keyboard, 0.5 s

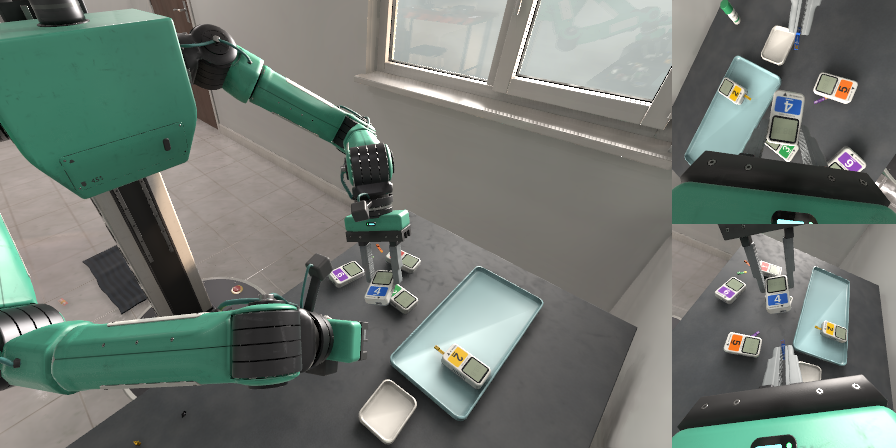R 21 472 310, 48 71 51, 88 -34 -35, 5. L 81 484 441, 13 87 -47, -86 34 39, 44. Camera 589, -1 63 78, 100 2 0

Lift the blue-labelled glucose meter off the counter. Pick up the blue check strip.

R> d2 r1 w6 x5 L> a22 r3 s17 k3 q2 x14
